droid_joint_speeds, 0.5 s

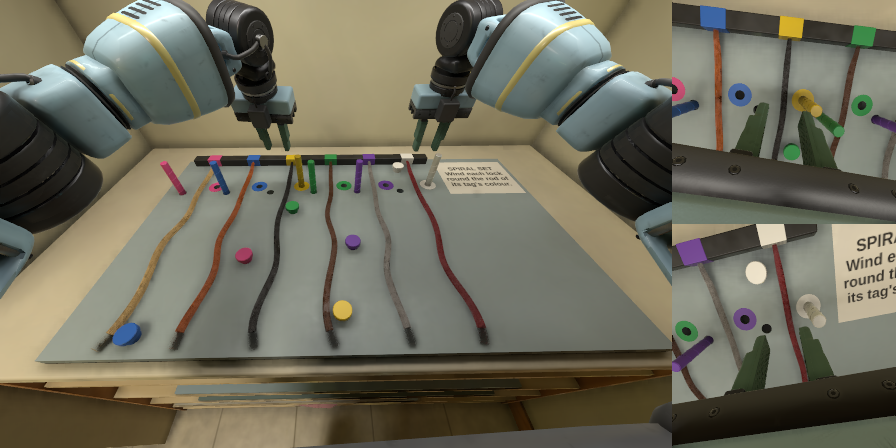R joints 132 20 -81 45 84 -98 26, 706 -239 939, 10 -1 -99, -1 -100 1, 34. L joints 134 9 -87 47 -94 87 -152, 719 104 943, 26 -4 -97, -16 -99 -1, 34. Torso joints 295. Base. Head -3 47. Camera 227 -5 1195, 68 -4 -73, -5 -100 0

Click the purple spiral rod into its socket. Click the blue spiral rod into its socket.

[0.04, -0.36, -0.06, 0.03, 0.07, 0.06, 0.27, 0.67, 0.01, 0.49, 0.01, 0.27, 0.04, 0.14, -0.11, 0.67, -0.006, 0.000, 0.000, 0.000, 0.00, 0.00]
